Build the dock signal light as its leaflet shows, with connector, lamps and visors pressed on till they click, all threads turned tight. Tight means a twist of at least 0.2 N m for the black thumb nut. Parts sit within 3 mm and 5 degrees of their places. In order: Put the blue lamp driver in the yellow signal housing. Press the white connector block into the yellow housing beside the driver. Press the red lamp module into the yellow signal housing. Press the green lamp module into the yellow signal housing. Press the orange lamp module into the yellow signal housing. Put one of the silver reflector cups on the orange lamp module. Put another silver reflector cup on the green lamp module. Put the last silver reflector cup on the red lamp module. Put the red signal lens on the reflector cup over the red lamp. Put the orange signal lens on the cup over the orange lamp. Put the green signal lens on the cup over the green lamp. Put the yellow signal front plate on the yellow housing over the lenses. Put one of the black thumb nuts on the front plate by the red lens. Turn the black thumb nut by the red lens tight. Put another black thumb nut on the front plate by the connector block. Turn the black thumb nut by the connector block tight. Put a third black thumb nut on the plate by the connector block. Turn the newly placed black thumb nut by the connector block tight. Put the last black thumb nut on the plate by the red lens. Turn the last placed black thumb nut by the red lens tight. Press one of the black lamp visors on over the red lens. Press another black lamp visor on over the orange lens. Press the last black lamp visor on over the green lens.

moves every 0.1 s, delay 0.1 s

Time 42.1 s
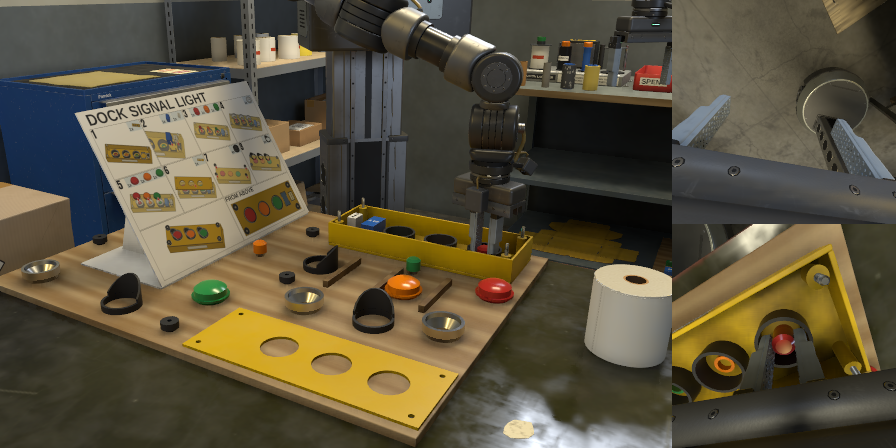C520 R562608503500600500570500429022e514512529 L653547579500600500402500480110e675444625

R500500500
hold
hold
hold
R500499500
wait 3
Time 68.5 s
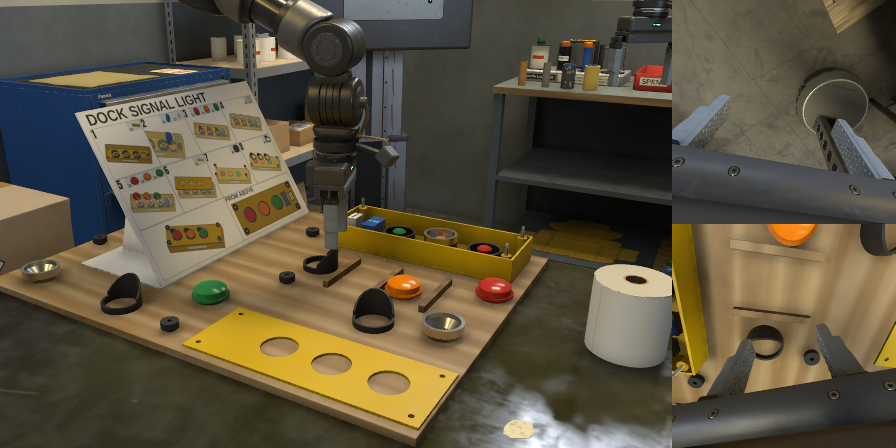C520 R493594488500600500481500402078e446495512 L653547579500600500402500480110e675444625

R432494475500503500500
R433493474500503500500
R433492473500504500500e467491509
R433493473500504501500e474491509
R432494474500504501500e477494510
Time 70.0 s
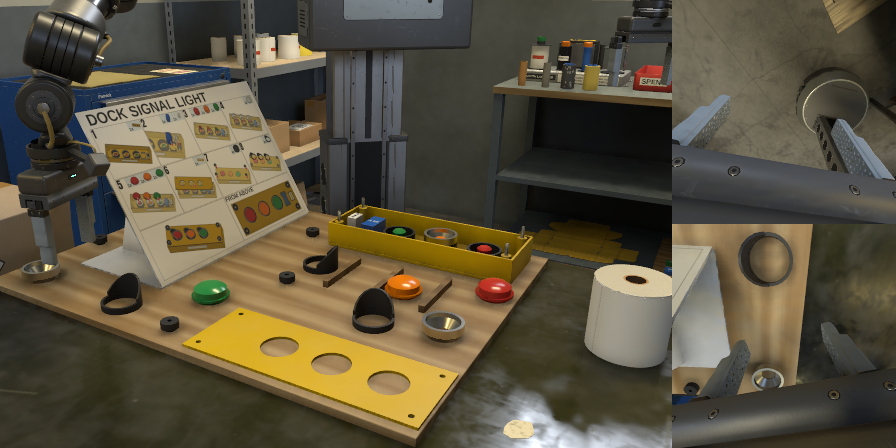C520 R395593475500600500473500404078e406494529 L653547579500600500402500480110e675444625

R452504545e455499539
R463503539e464500535
R473502528e476502525
R486501515e488501514
R495501506e496499505
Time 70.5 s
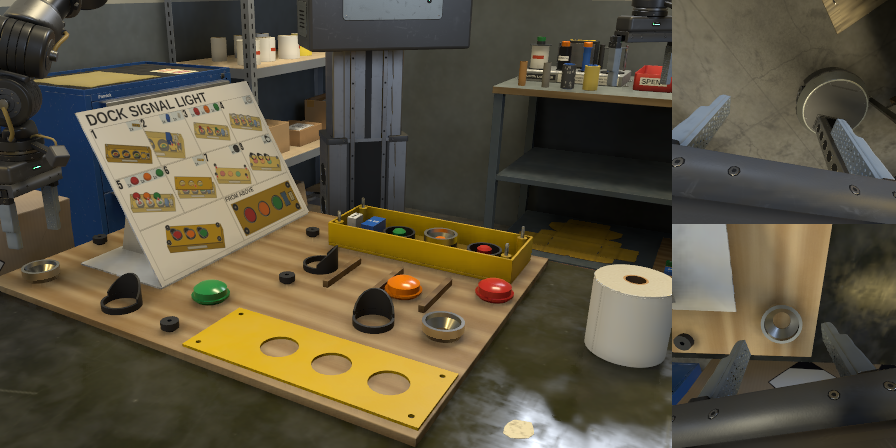C520 R378595491500600500473500404078e391494544 L652547579500600500402500480110e675444625

Re500499500
hold
hold
hold
R500512500
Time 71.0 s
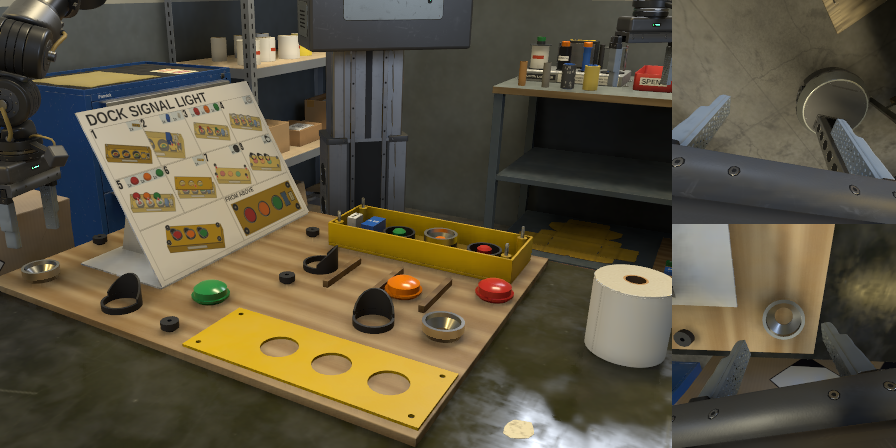C520 R378595492500600500473500404078e391494544 L653547579500600500402500480110e675444625

R500524500
R501533500
R500533500
R500527500
R500519501
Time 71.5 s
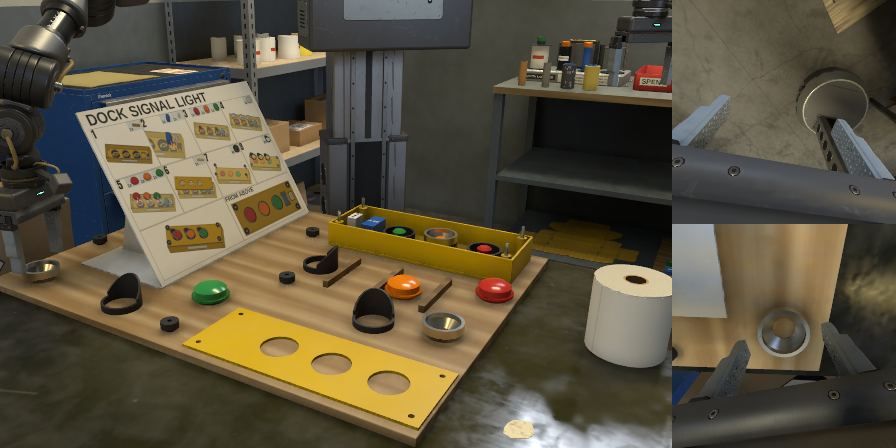C520 R379608492500600500473500404078e395502540 L653547579500600500402500480110e675444625

R501509500
hold
R500500500
R500500500500500500476
hold
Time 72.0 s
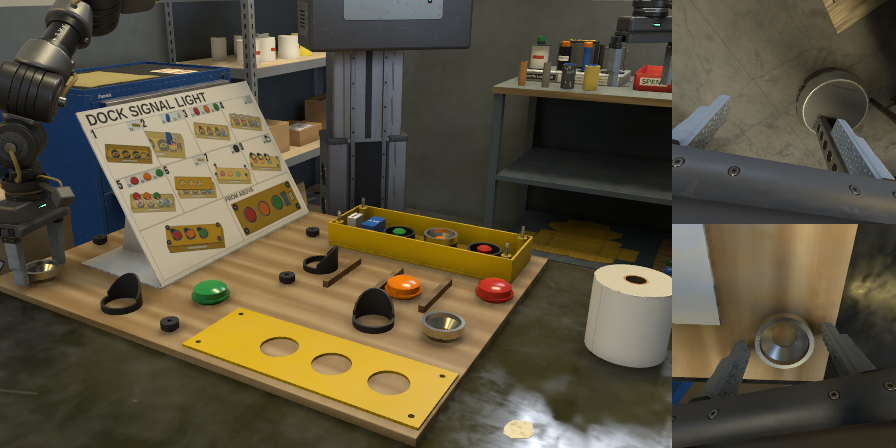C520 R379610492500600500473500404077e396504540 L653547579500600500402500480110e675444625

hold
hold
R500499501500500500495
hold
hold
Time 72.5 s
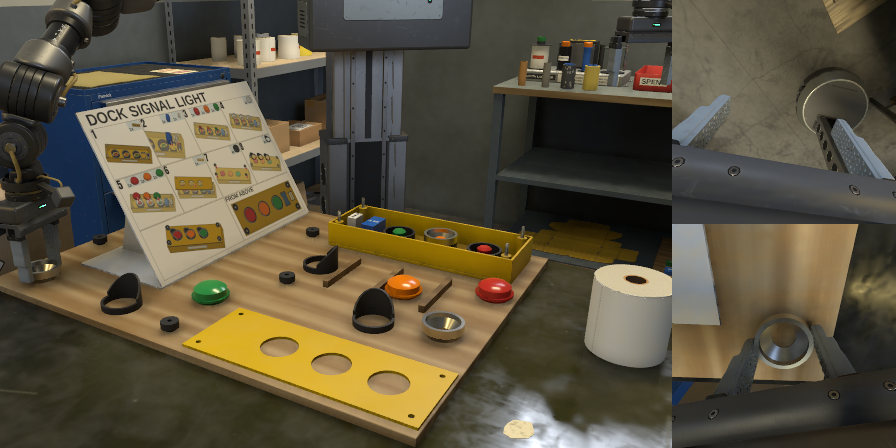C520 R379610492500600500473500404057e396504540 L653547579500600500402500480110e675444625

hold
R505489493500501500500
R513478485500502500500
R527470471500503500500
R539470462500504500500
R549470458500504500500
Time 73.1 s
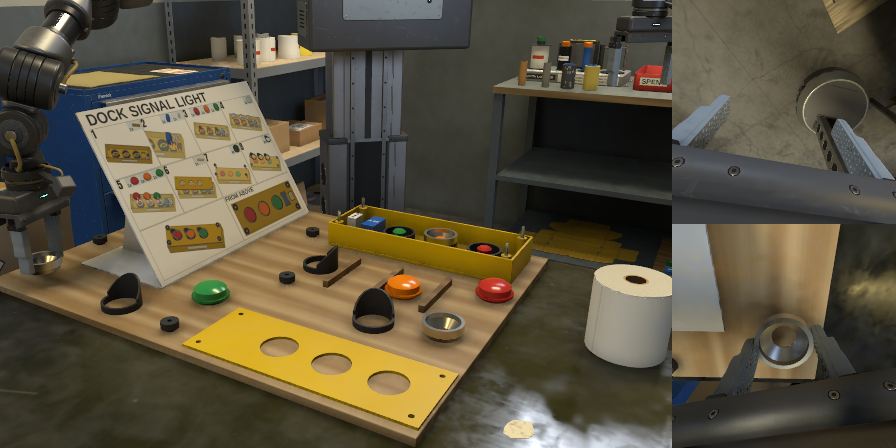C520 R385602485500600500470500405057e400500535 L652547579500600500402500480110e675444625

R555470462500503501500
R560470472500502501500
R565471483500502500500e518478485
R565480498500503499500
R567489512500505499500
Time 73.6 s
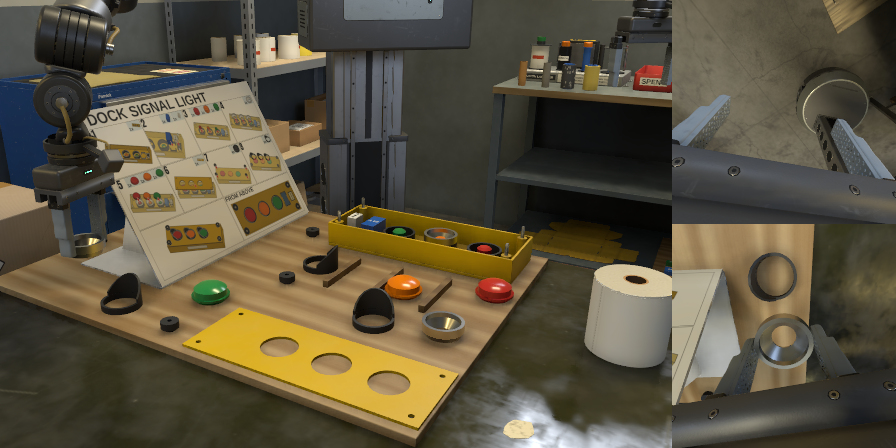C520 R413588470500600500466499406057e411491526 L653547579500600500402500480110e675444625

R563498529501506500500
R558501542501506500500
R549500553501505499500
R544498560500504499500e483500513
R541497565e489500508
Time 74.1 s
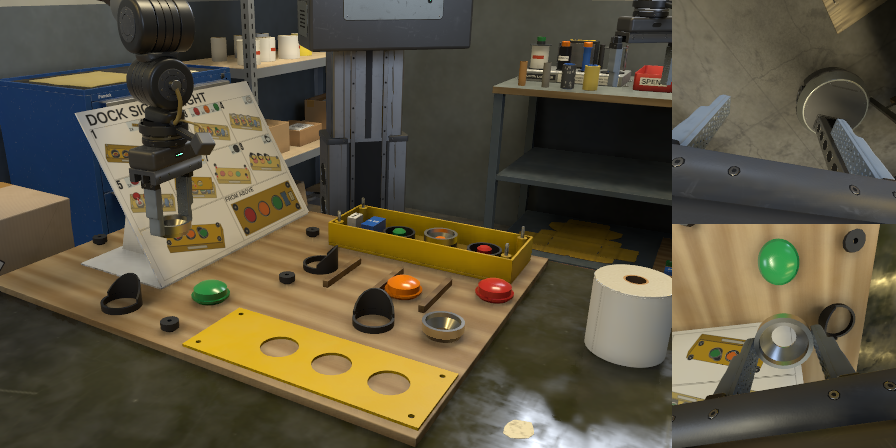C520 R441587487499600500457499410057e405492529 L653547579500600500402500480110e675444625

R541498566501502499500e496501503
R541500565
R542500563501500499500
R541501562501499500500e524501483
R539502561e534498477
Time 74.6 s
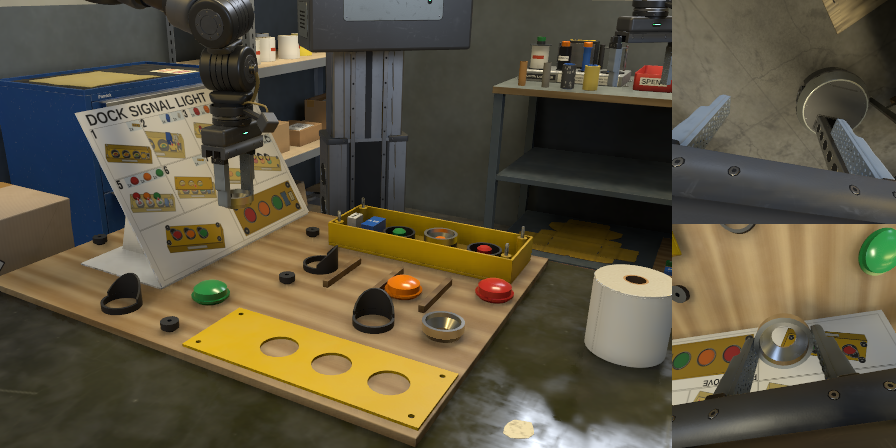C520 R461586517500600499456499410057e408493527 L653547579500600500402500480110e675444625

R532501550501499500500
R524502538e532503483
R513500521e518501490
Re509499496
hold
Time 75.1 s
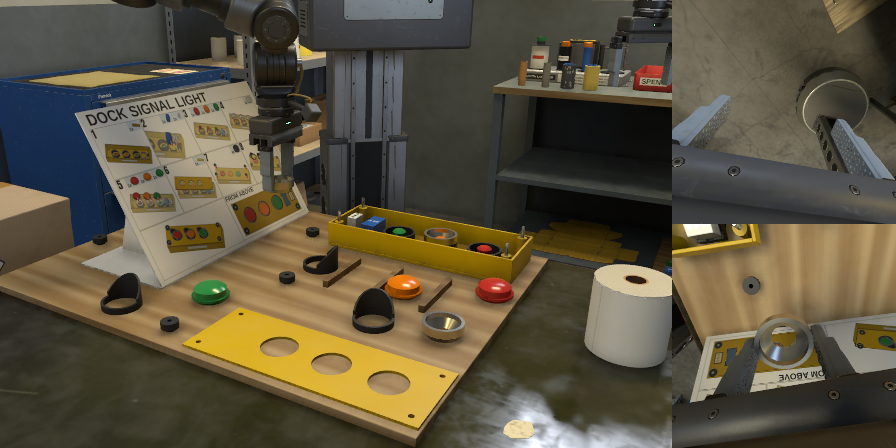C520 R474586536500600499457499410057e421493520 L653548579500600500402500480110e675444625

hold
hold
B500500503
B500500514
R500500500 B500500529
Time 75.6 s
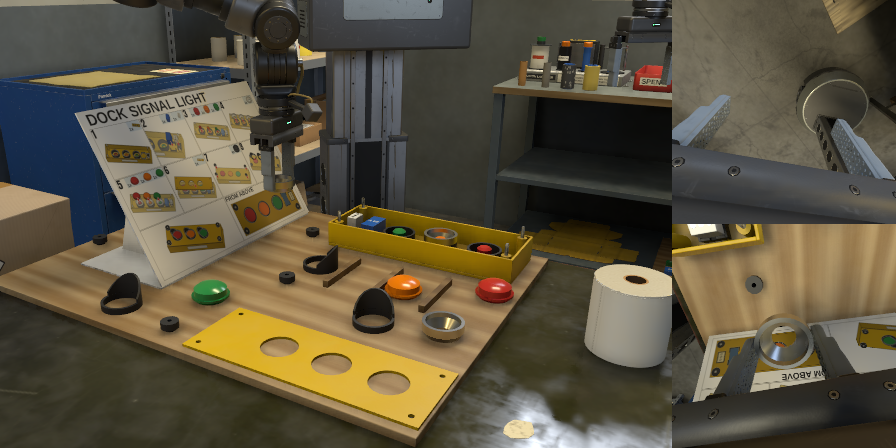C520 R474586535500600500457500410057e422493519 L653547580500600500402500480110e675444627

R501500500 L501500501 B500500544
L502500502 B500500556
R502499500 B500500566
L500500502 B500500573
B500500576
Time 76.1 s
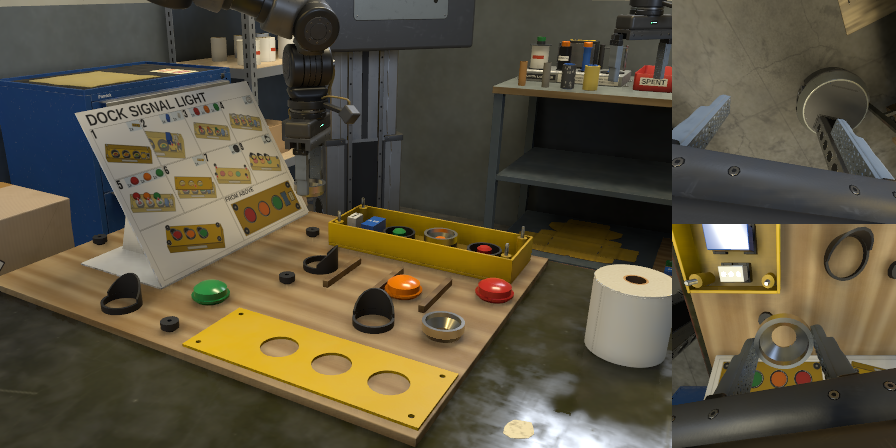C520 R493586528500600500475500403057e448493500 L661547605500600500408500462110e674444659

R500500500 B500500576
B500500572
L500500500 B500500565
B500500555
R499500500 B500500543
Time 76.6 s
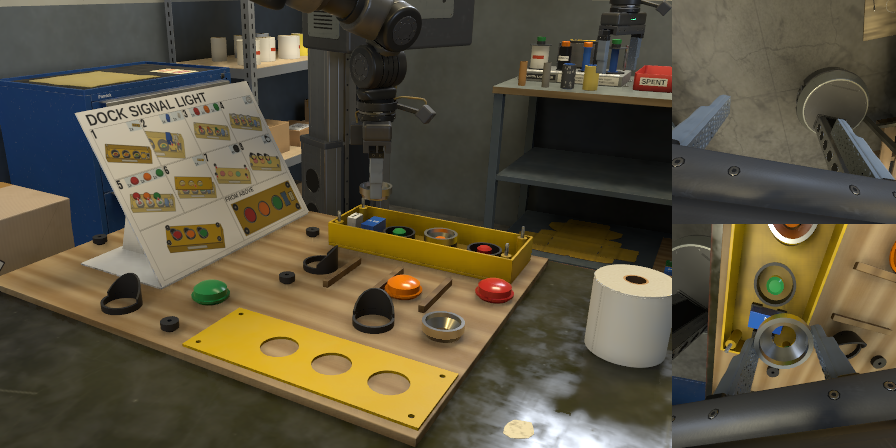C520 R522586524500600500500500400057e483493486 L664547641500600500420500440110e663444695

B500500528
R498500500 L499499498 B500500513
L499499497
R498500499
L500500499
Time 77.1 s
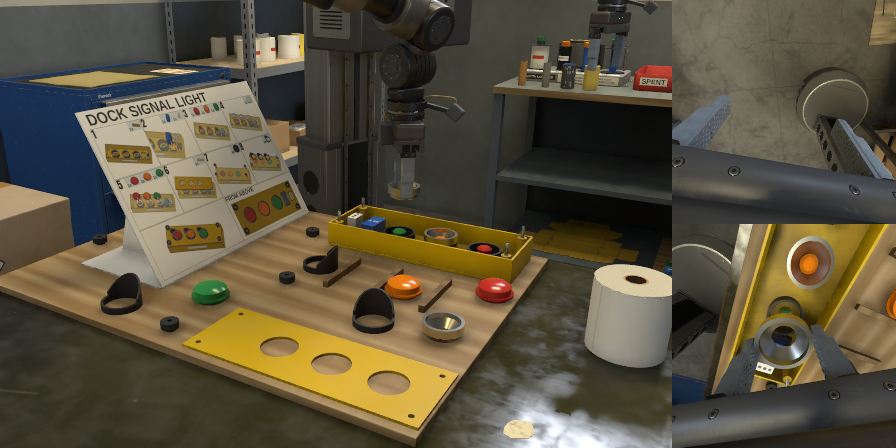C520 R529586524500600500507500400057e491493484 L663547650500600500425500434110e660444701

hold
hold
hold
hold
hold
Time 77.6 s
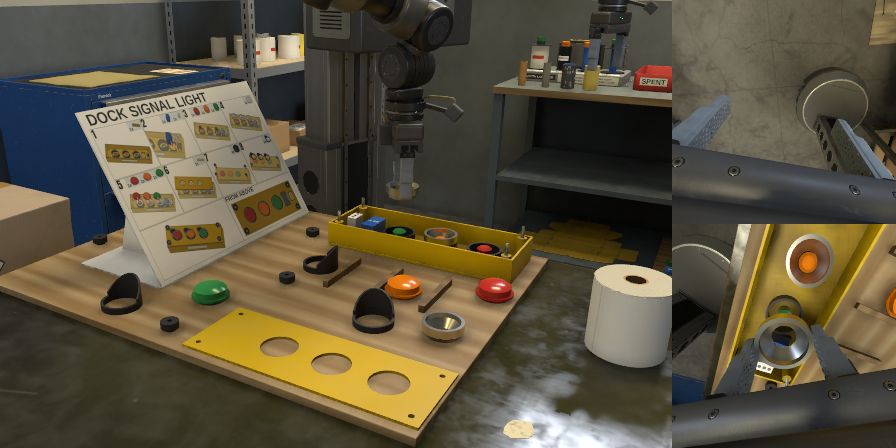C520 R529586524500600500507500400057e490493484 L663547650500600500425500434110e660444701

R498511500
R497521500500501500500
R497530500
R499530500
R500528500
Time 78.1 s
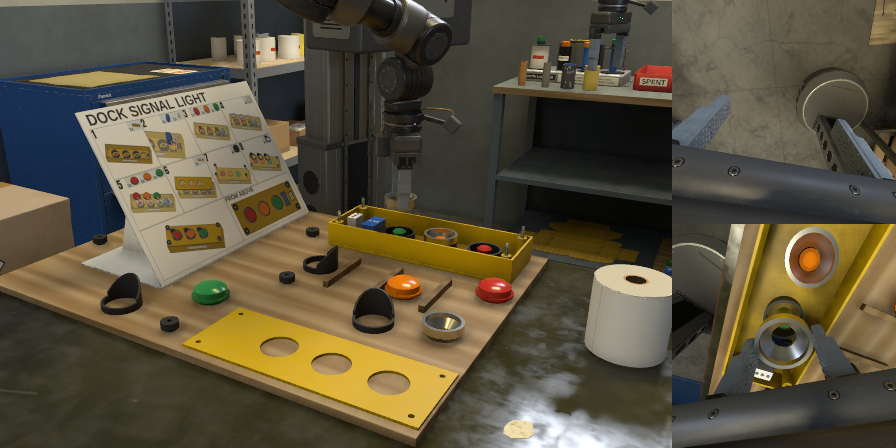C520 R528594524500600500506500400057e489501485 L663547650500600500425500434110e660444701

R500522500
R500518500
R500515500
R500509500
R499504500
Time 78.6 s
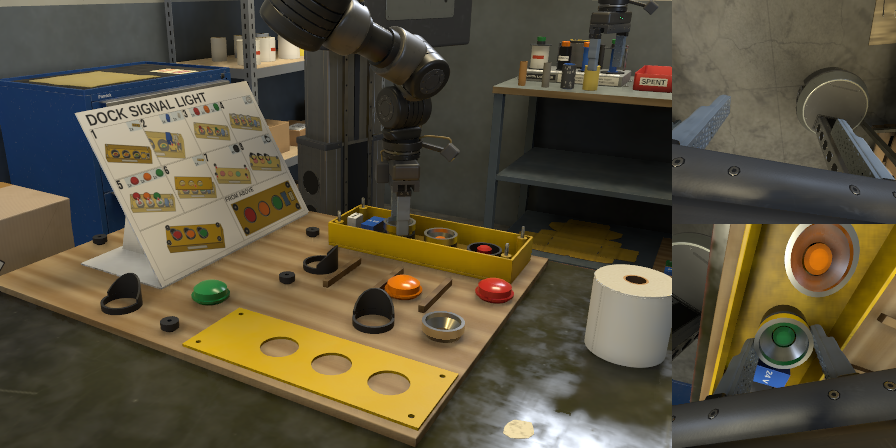C520 R528604524500600500506500400057e489507486 L663547650500600500425500434110e660444701

hold
hold
R500500500500500500510
R500500500500500500508
hold
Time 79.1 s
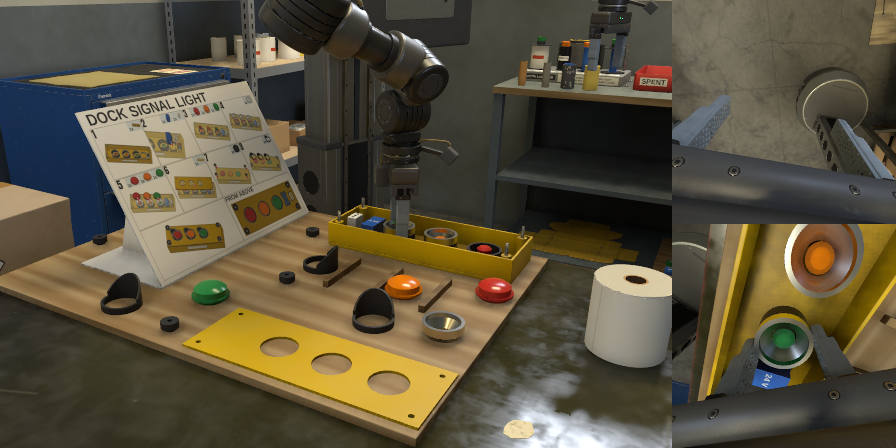C520 R528605524500600500506500400066e489507486 L663547650500600500425500434110e660444701

hold
hold
hold
R501486496
R501474489
R504473469e486472495
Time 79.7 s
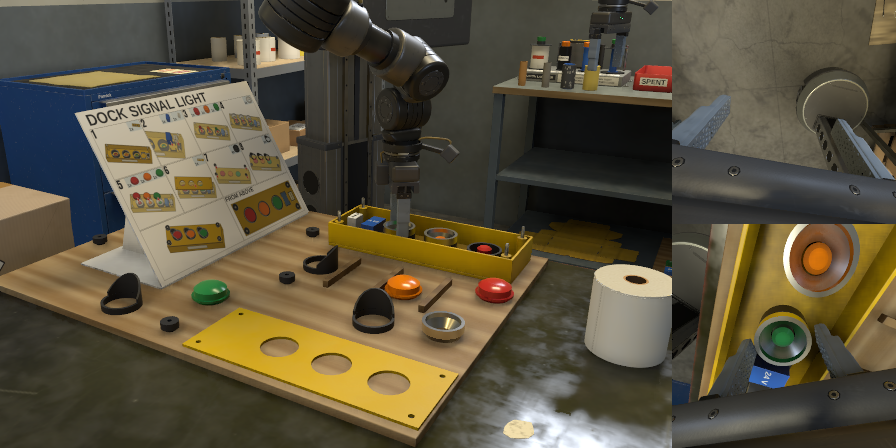C520 R528600522500600500506500400065e488504486 L663547650500600500425500434110e660444701

R505483449e479474496
R507491432
R507496428500499500513
R508498425
R508498425
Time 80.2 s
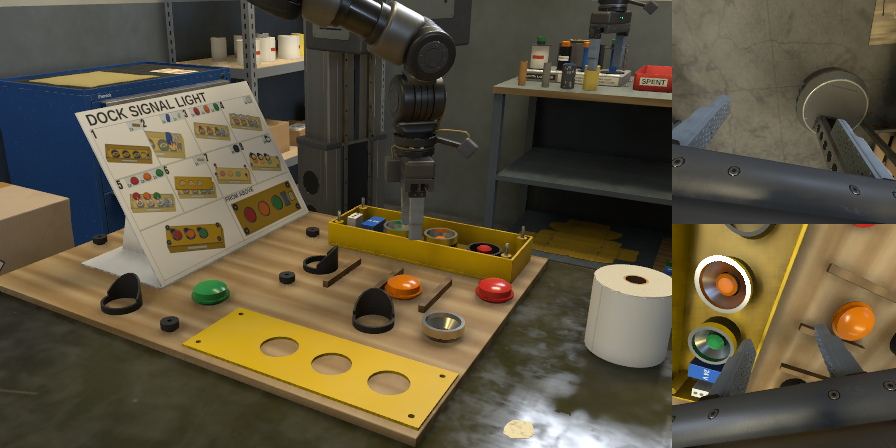C520 R531595492500600500507500400069e480495484 L663547650500600500425500434110e660444701

R509498424e512494499
R509499425e522495499
R509499425
R508500428
R506500441499499500500
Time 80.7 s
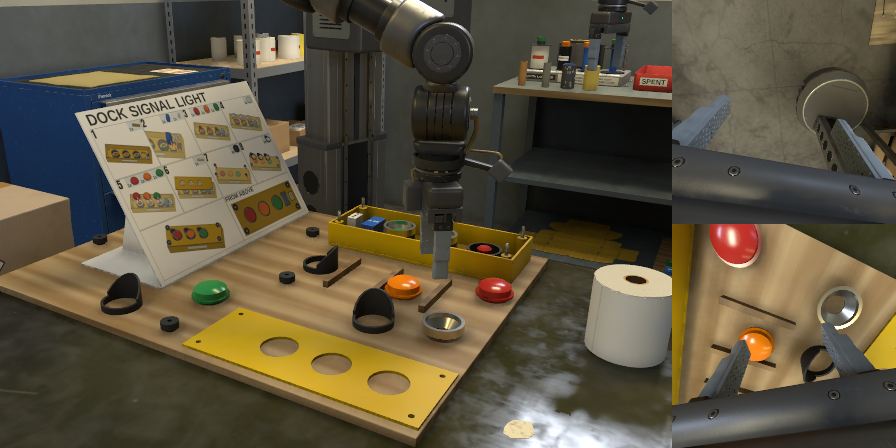C520 R535595456500600501507501400078e490494484 L663547650500600500425500434110e660444701

R505500456
R503500477
R501500491
hold
hold
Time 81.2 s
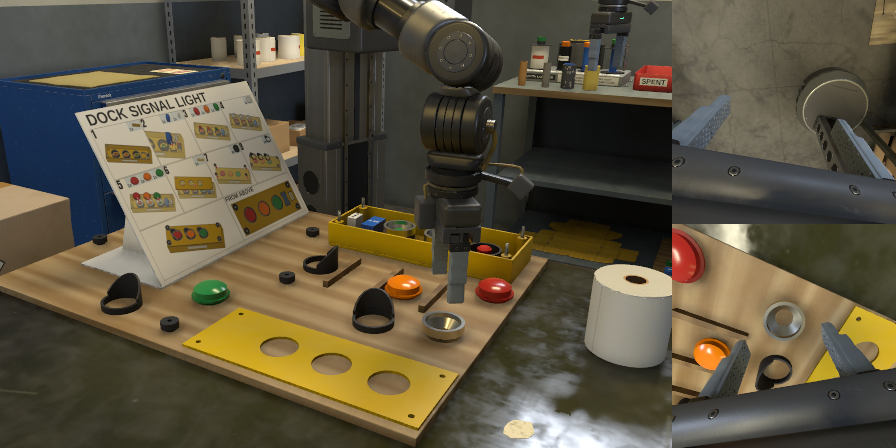C520 R536594445500600500508500400078e499496485 L663547650500600500425500434110e660444701

hold
R500500500
R500502500
R500511501
R499523501
